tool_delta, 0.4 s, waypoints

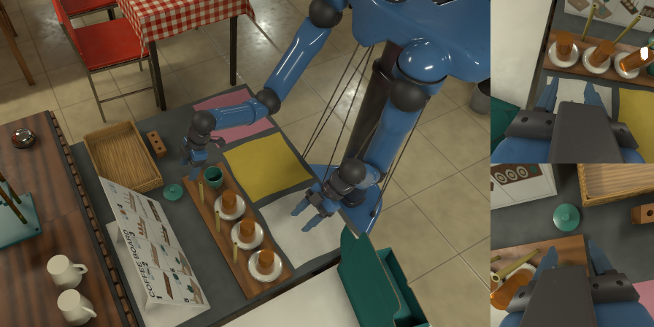R -162 1236 879, -27 95 -14, -47 0 88, 62. L 206 1178 654, -59 74 -32, -47 0 88, 51. Base. Camera 2130, 2 81 59, 100 -3 0

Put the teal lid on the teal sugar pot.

R539496538500500500490 L500500500500499500500 B500500500
